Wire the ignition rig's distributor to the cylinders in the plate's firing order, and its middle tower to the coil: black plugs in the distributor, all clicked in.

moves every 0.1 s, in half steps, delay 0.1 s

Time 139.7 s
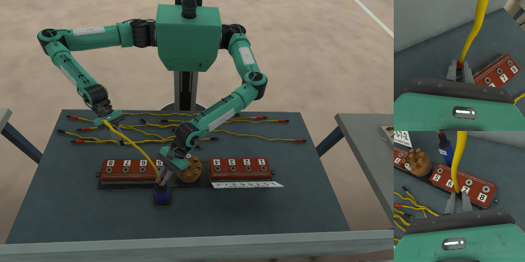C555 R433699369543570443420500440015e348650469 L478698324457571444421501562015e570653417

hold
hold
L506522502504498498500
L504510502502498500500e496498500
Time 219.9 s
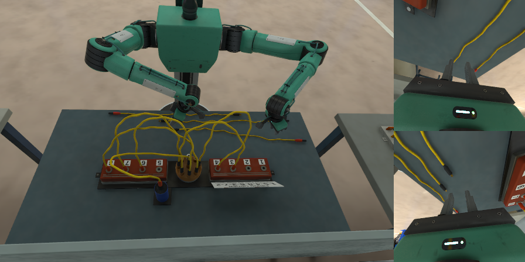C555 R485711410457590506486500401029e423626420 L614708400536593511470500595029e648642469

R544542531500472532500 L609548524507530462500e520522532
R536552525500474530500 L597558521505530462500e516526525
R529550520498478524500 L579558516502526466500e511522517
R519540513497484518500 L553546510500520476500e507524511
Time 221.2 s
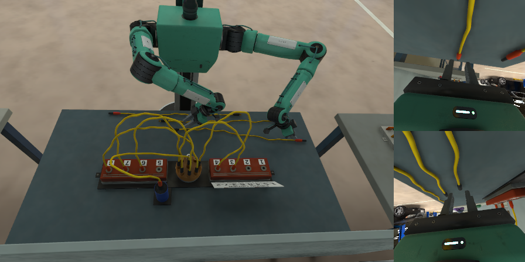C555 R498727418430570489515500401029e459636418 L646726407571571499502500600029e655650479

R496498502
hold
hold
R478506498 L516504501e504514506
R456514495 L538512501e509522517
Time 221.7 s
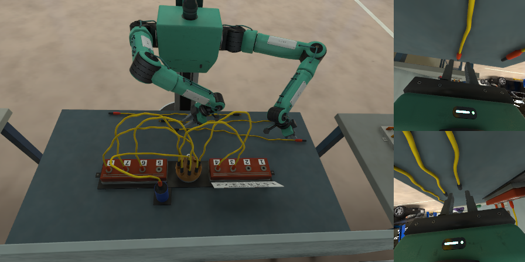C555 R498726418430570489515500401029e459636418 L646726407571571499503500600029e655650479

R444524494 L550522500e507522515
R444532492 L550530498
R460536495 L536534501
R480530499 L516530501
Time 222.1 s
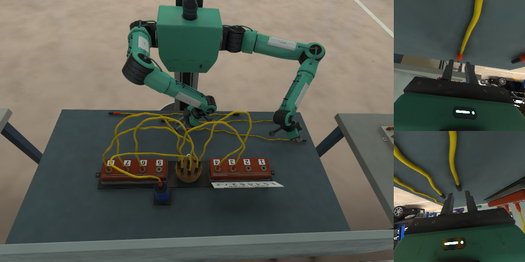C555 R487732417430571489515500401029e451637416 L656731406570571499502499600029e656655483

R494522502 L504520502e498514494
R498510502 L498508502e500516498
R498504502 L498502502
hold
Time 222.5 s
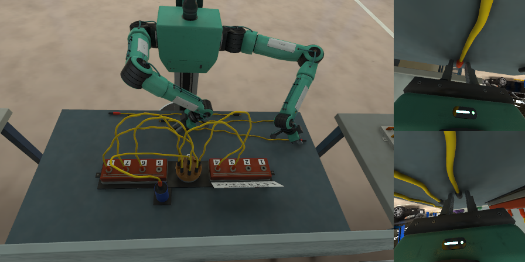C555 R485737416430570489515500401029e450641416 L659736406571571499502500600029e656657483

hold
R500500502500500500472 L498500502500500500472
hold
hold
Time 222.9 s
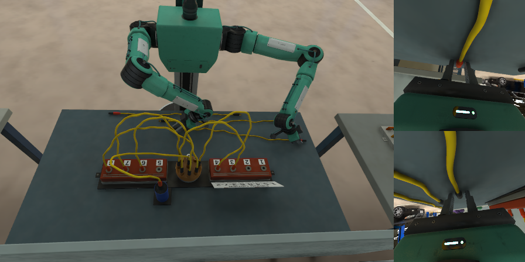C555 R485737416430570489515500401019e450641416 L659736406571571499502499600015e656658483

hold
hold
hold
R498470500500498494500e488474503 L498472500498500504500
R500440500501498488500e469450508 L496442500499500510500
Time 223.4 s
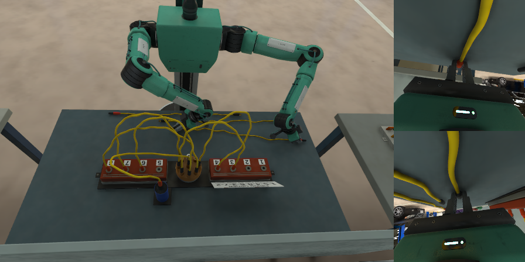C555 R485735416431571489516501401015e449638416 L659735406570572498503500600015e657657484

R500412502502500478500e439436512 L494414504500500522500
R498400504504502468500e411436516 L492402505500500532500
R498408502507500458500e390450518 L488408503501500542500
R498428502509500453500e382470522 L480428501503500548500
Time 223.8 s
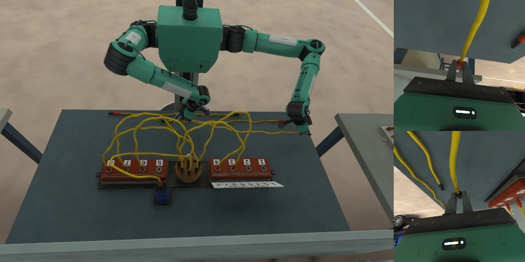C555 R486717416446583491516500401015e437627418 L657718406555584498503500600015e659654491

R496442498510500451500 L470444496502500550500
R494450496508500450500 L460452495500500550500
R490458493508504448500 L450458494500496552500
R486466493508506448500 L442464492500494550500
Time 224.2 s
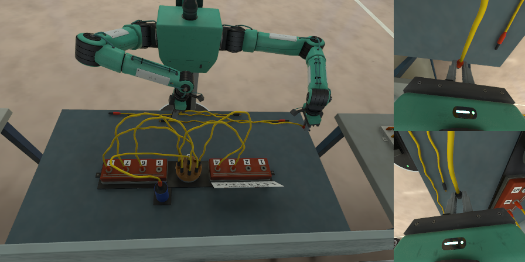C555 R485705415481598497515500401015e410624424 L650706405519598499502500600015e660653496

R487474489506510450500e395536539 L437474487500490550500
R487478485503514452500 L435480483498486550500
R491482483503518454500 L433484481497484548500
R491488479501520454500 L431488479495480546500
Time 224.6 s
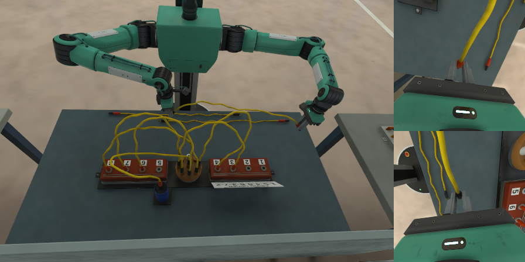C555 R483699412518598501506500400015e385631433 L637701401481598499493500600015e660652495

R492494477499524454500 L431490477493476546500
R494498475497528456500 L431494477493474544500
R494498473495530458500e445540544 L430496473489470541500
R492498471493532461500 L428500471487468537500
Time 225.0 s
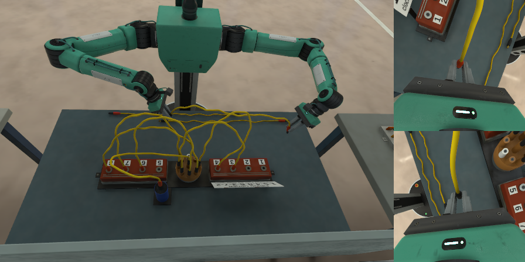C555 R481698406550587493486500401015e369643442 L622699396451586487475500597015e660654495

R490498467490538467500 L420500468488464531500
R487500461492542475500 L413500462488458525500e500500504
R483498457493546485500 L405504457491454515500
R483498455497550492500 L405506455496452506500
